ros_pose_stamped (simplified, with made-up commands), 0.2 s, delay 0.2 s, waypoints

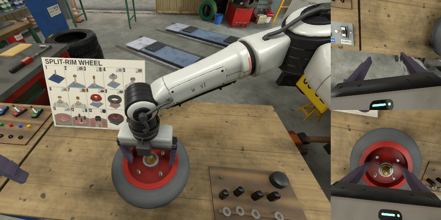R 363 -1 910, 0 0 -100, -25 -97 0, 121. L 329 361 1002, 0 0 -100, 1 -100 0, 104. Base. Camera 149 -13 1364, 68 -11 -72, -16 -99 0
right_pose: {position: {x: 0.3628, y: -0.0012, z: 0.9097}, orientation: {x: 0.992, y: -0.124, z: 0.002, w: 0.001}}
right_gripper: {position: 0.1209}
left_pose: {position: {x: 0.3290, y: 0.3605, z: 1.0022}, orientation: {x: 1.000, y: 0.005, z: 0.000, w: 0.002}}
left_gripper: {position: 0.1044}
base: {forward: 0.0000, left: 0.0000, turn_left: 0.000}

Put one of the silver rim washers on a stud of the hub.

right_pose: {position: {x: 0.3628, y: -0.0015, z: 0.9094}, orientation: {x: 0.992, y: -0.128, z: -0.001, w: 0.002}}
right_gripper: {position: 0.1109}
left_pose: {position: {x: 0.3291, y: 0.3601, z: 1.0020}, orientation: {x: 1.000, y: 0.001, z: 0.000, w: -0.002}}
